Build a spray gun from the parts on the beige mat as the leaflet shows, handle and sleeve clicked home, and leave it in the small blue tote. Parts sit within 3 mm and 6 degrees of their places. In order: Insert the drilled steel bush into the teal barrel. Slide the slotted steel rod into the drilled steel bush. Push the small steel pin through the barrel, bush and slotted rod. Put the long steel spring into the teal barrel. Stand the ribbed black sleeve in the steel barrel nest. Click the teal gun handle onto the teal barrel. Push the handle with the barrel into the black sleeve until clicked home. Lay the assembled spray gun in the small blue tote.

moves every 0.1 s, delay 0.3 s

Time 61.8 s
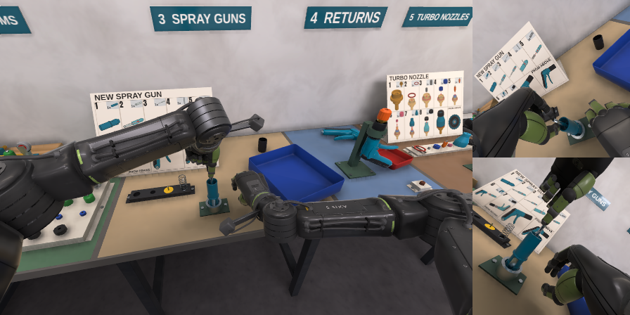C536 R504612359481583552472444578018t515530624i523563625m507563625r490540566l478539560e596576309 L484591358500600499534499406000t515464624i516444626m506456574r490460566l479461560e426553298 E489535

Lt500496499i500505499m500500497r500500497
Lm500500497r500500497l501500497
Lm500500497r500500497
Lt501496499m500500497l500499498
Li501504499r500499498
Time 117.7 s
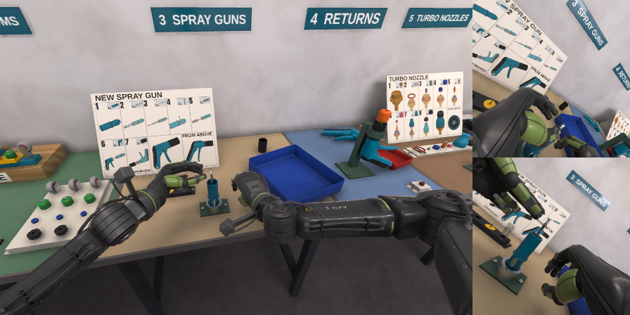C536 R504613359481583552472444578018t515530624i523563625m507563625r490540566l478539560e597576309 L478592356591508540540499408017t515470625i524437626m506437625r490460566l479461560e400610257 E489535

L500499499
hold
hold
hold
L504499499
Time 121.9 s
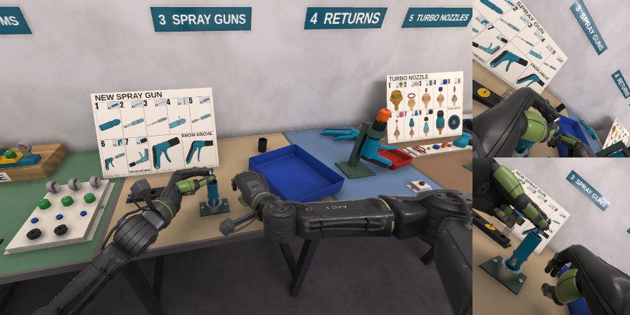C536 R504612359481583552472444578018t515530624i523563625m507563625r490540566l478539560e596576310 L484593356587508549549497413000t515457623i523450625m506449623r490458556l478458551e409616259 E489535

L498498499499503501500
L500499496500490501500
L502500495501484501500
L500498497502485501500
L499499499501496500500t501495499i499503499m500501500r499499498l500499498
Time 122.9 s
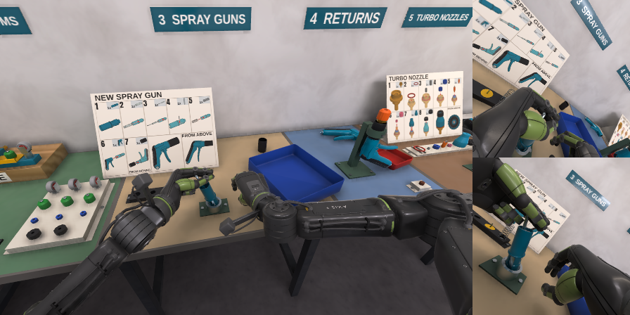C536 R504612359481583552472444578018t515530624i523563625m507563625r490540566l478539560e596576310 L483594357590513541542495410000t515458623i524449625m506448624r490457555l478458550e404611261 E489535

Lt500498500m501500500
Lt500505501i500495501m501494501r500500502l500500502
Lt500517501i503483501m501483501r500500503l501502503
Lt500525501i502478501m500477501r500500504l501502503
Lt500521500i500479499m500481500l501502503
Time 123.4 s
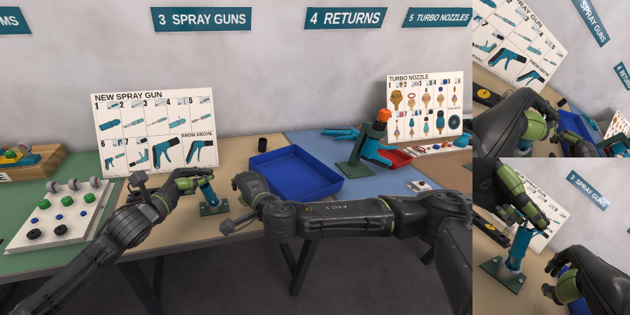C536 R504612359481583552472444578018t515530624i523563625m507563625r490540566l478539560e596576310 L483594356591513540541494409000t515458624i524449625m506448625r490459560l479460554e404611261 E489535

Lr500500502l500500502
Lr500500502
Li499498500l500499501
Lr500501501
Lr500501501
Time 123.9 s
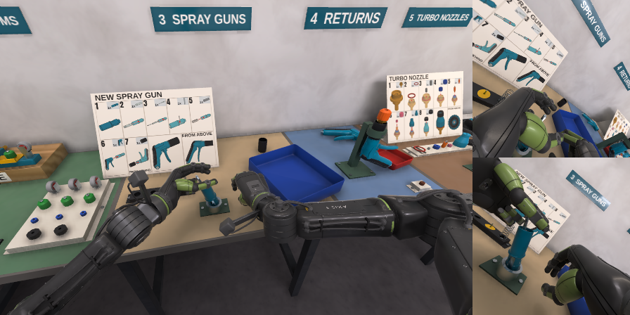C536 R504612359481583552472444578018t515530624i523563625m507563625r490540566l478539560e596576309 L483594356591513540541494409045t515483625i524423625m507423626r490459564l479462558e404611261 E489535

Ll500500501
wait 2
L499500499501500499500
L497502499503500498500
L494505498505500496500
L492508497506501495500
L492510497506501495500
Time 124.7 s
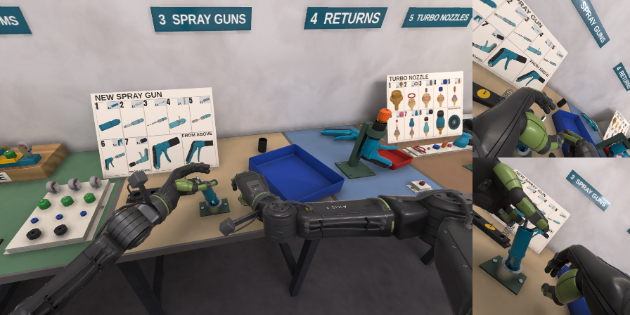C536 R504612359481583552472444578018t515530624i523563625m507563625r490540566l478539560e596576309 L483594356591511540541495409047t515484625i524422625m507422626r490460566l479461560e404612260 E489535

L494512498504500496500
L497513499
L499515499501500499500
L501515499
L501513499
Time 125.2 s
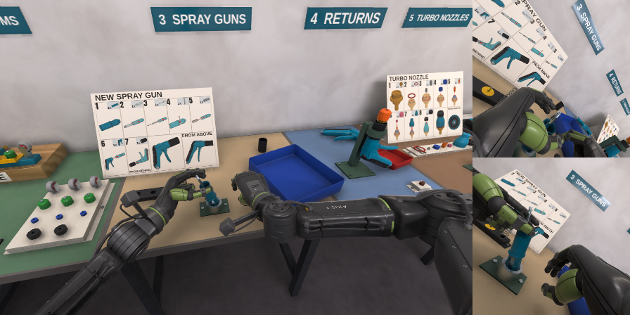C536 R504612359481583552472444578018t515530624i523563625m507563625r490540566l478539560e597576310 L480600356592501540540500408047t515484625i524422625m507422626r490460566l479461560e406617253 E489535

L501509499
L500506500
hold
hold
hold
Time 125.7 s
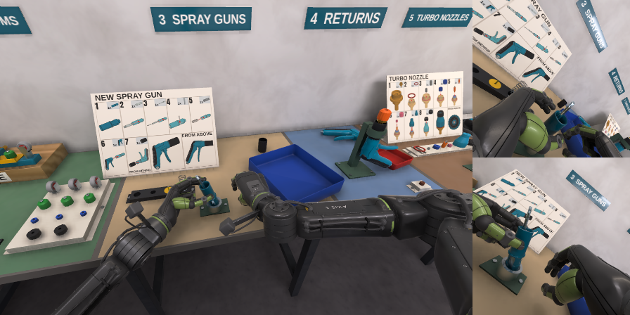C536 R504612359481583552472444578018t515530624i523563625m507563625r490540566l478539560e596576310 L480606356592500540540500408047t515484625i524422625m507422626r490460566l479461560e408619251 E489535

hold
L500499498
L501499497
L501499496
L502499497
L501499498
hold
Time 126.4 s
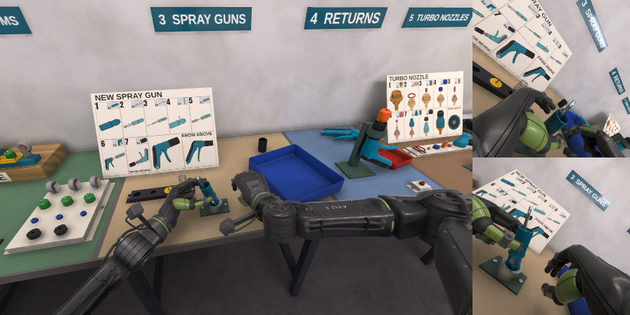C536 R504612359481583552472444578018t515530624i523563625m507563625r490540566l478539560e597576310 L480606355592500540540500408047t515484625i524422625m507422626r490460566l479461560e408620251 E489535

hold
Lt500495500i500505500m500505500
hold
Lt500495500i500505500m500506500
Lt500495500i500505500m500506500
Lt500495500i500505500m500506500
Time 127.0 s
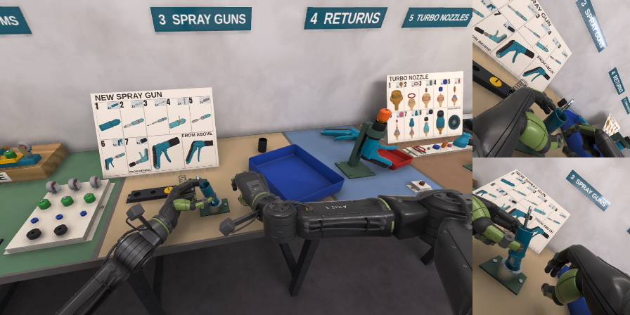C536 R504612359481583552472444578018t515530624i523563625m507563625r490540566l478539560e597576310 L481606355592500540540500408040t515481625i524426625m507426626r490460566l479461560e408620251 E489535

Lt500495500i500505500m500506500
Lt500495500i500505500m500506500
Lt500500499i500505500m500501500
Li500505500
Lt501493498i500502499m499504498
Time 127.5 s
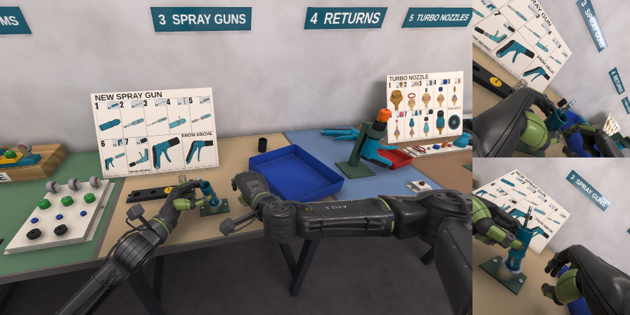C536 R504612359481583552472444578018t515530624i523563625m507563625r490540566l478539560e596576310 L481606355592500540540500408028t515476625i524433626m507433626r490460566l479461560e408620251 E489535

Lt501483497i499504498m499509497r500500498l500499498
Lt502475494i499508497m499512496r500500497l501500497
Lt502475493i498511497m499513495l501500497
Lr500500497l501499497
Lr500500497l501500497
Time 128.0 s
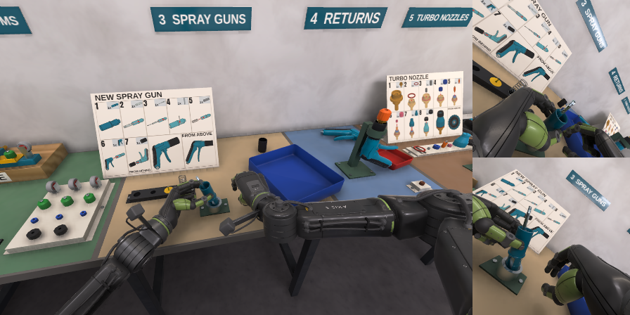C536 R504612359481583552472444578018t515530624i523563625m507563625r490540566l478539560e596576310 L481606355592500540540500408025t515474624i524435625m506434626r490460564l479461558e408620251 E489535

Lr500500497l500500498
Lr500500497l500500498
L500499499500500501500
L501498499499500502500r500499497l500499498
L502497500498500504500
L504496501496500507500
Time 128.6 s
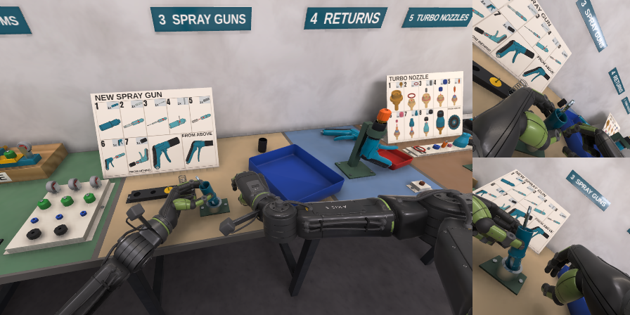C536 R504612359481583552472444578018t515530624i523563625m507563625r490540566l478539560e596576310 L481606355592500540540500408024t515474624i523435625m506434626r490460560l479460554e408620251 E489535

L506495502495500509500r499499499l500499499e490484516
L506494503494500510500
L506492503495500510500
L505490501496500509500m500513495r500499499l500499499
L503486500496500507500
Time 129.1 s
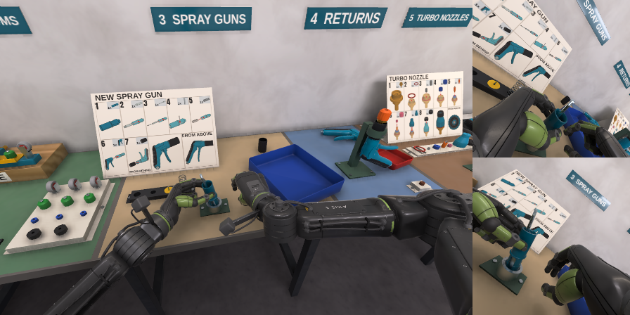C536 R504612359481583552472444578018t515530624i523563625m507563625r490540566l478539560e597576310 L483606356591514540540499408024t514474624i523435625m506434626r490459557l478459552e405614257 E489535

L502480499
L499474498
L497473495
L494470491e489485504
L491468488e485483502
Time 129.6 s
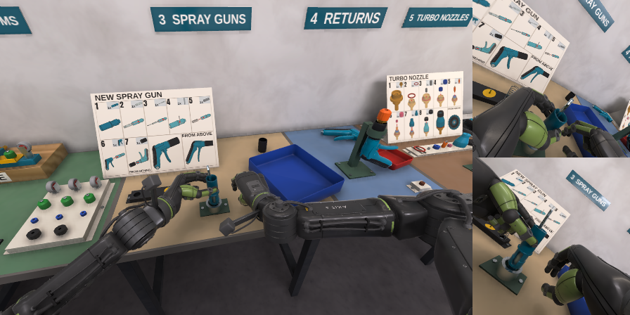C536 R504612359481583552472444578018t515530624i523563625m507563625r490540566l478539560e597576309 L484600356588527538541497409024t514474624i523435625m506434626r490458556l478458551e402607264 E489535

L489467486e485483500
L490470486e487484500
L493474489e489486500
L495482492e492490500
L497490495
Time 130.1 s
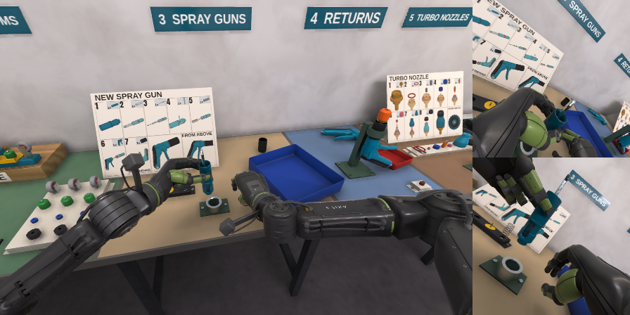C536 R504612359481583552472444578018t515530624i523563625m507563625r490540566l478539560e597576309 L480584351588527538541497409024t514474624i523435625m506434626r490458556l478458551e395598264 E489535

hold
hold
hold
hold
hold
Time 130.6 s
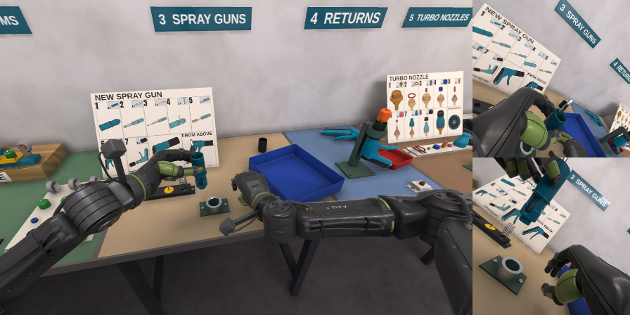C536 R504612359481583552472444578018t515530624i523563625m507563625r490540566l478539560e597576309 L478578349588527538541497409024t514474624i523435625m506434626r490458556l478458551e393595264 E489535

L501498499
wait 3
L500499499498500499500
L500499499494500497500
L500498500487500494500
L500498500481500492500
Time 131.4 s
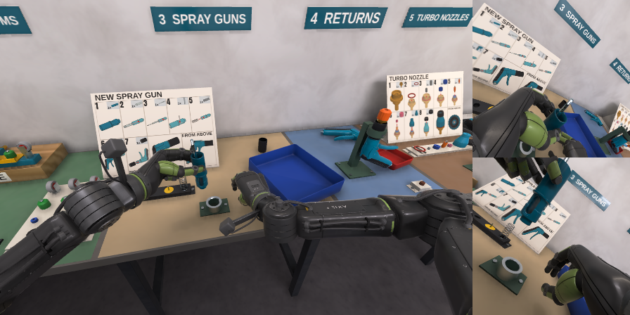C536 R504612359481583552472444578018t515530624i523563625m507563625r490540566l478539560e597576309 L479578349589527538540496409024t514474624i523435625m506434626r490458556l478458551e393595265 E489535

L500499499478500491500
L500499499477500490500e500486510
L500499499476501489500t501477493i499511496r500499500
L500499499475501489500
L500499499476500490500
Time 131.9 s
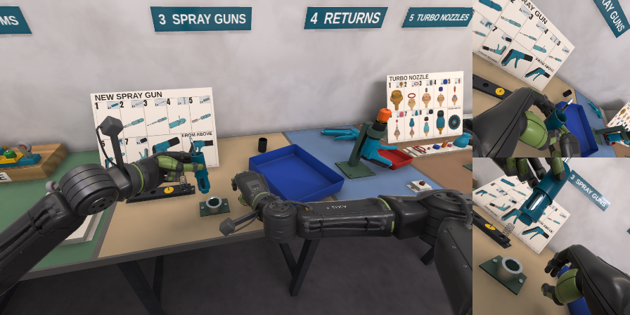C536 R504612359481583552472444578018t515530624i523563625m507563625r490540566l478539560e597576309 L479577349592525530538460416024t514474624i523435625m506434626r490458556l478458551e393590269 E489535

L500499499476500490500
L500499499476501490500
L500500499476501490500
L500499499477500490500
L500499499480500491500
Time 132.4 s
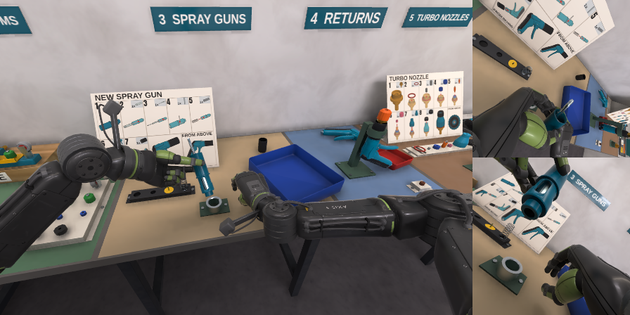C536 R504612359481583552472444578018t515530624i523563625m507563625r490540566l478539560e597576309 L479578349597517520525421444024t513474624i523436625m506434626r490457556l478458551e396586275 E489535

L500499499485500494500t504477493
L500499499490500496500
hold
L500499499
hold
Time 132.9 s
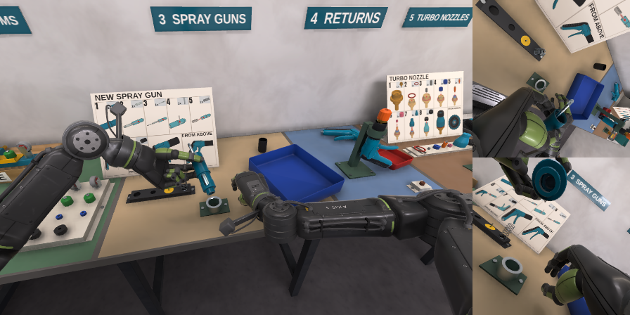C536 R504612359481583552472444578018t515530624i523563625m507563625r490540566l478539560e597576309 L479577349598509516513405473024t514474624i523436625m506434626r490457556l478458551e399585278 E489535

hold
L500499499503500501500
L500499499508500503500
L500498499514500506500
L500498499520500509500e491500492
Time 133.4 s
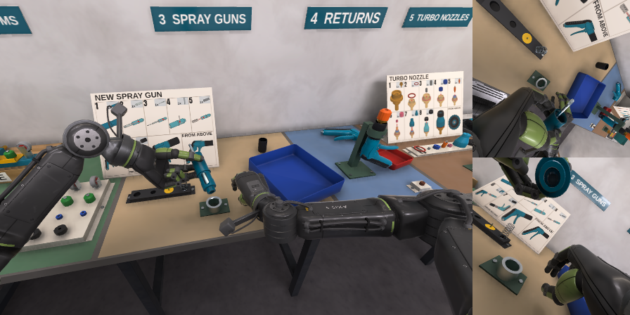C536 R504612359481583552472444578018t515530624i523563625m507563625r490540566l478539560e597576309 L479578349598509516513405472024t514474624i523435625m506434626r490457556l478458551e399585278 E489535

L500498498524500510500
L499498498525500511500
L500498499525500511500
L500498499525499511500
L500498499526499511500
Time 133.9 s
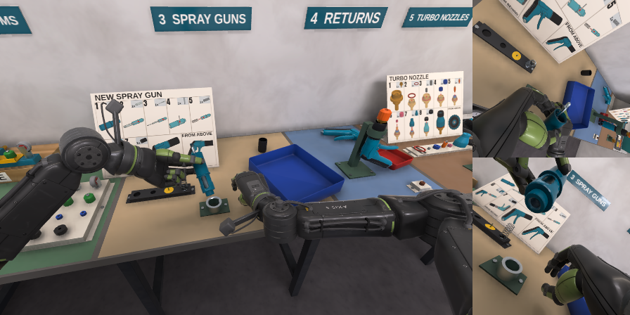C536 R504612359481583552472444578018t515530624i523563625m507563625r490540566l478539560e597576309 L479578349596518520527425440024t514474624i523436625m506434626r490457556l478458551e395586274 E489535

L500499499525500510500
L500499498525500510500
L500498498526500511500
L500498498526500511500
L500499499525499511500e499514488
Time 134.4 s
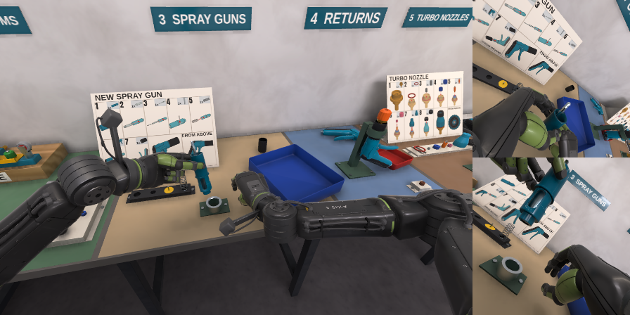C536 R504612359481583552472444578018t515530624i523563625m507563625r490540566l478539560e597576309 L479578349592525531538467414024t514474624i523436625m506434626r490457556l478458551e393591268 E489535

L500499499525499511500
L500499499525500511500
L500499499523500509500
L500499499520499508500
L500499498517499507500
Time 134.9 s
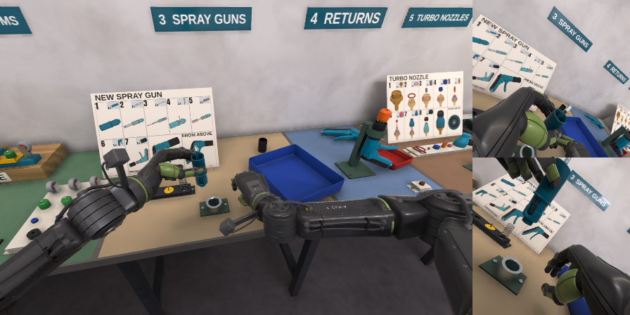C536 R504612359481583552472444578018t515530624i523563625m507563625r490540566l478539560e597576309 L479578349586527543539518410024t514474624i523436625m506434626r490457556l478458551e393599262 E489535

L499499499514500506500
L500500499513500505500
L500499499513500505500
L500499499513500505500
L500499499513500506500
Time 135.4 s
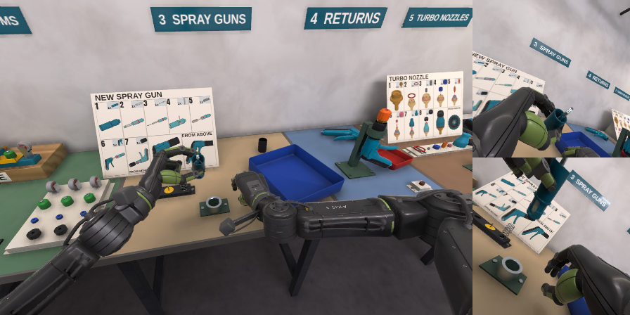C536 R504612359481583552472444578018t515530624i523563625m507563625r490540566l478539560e597576309 L479578349583523551535549420024t515474624i523436625m506434626r490457556l478458551e397607257 E489535

L500499499513500505500
L499499499513499505500
L500499499512500505500
L500499499512500505500
L500499499513500505500
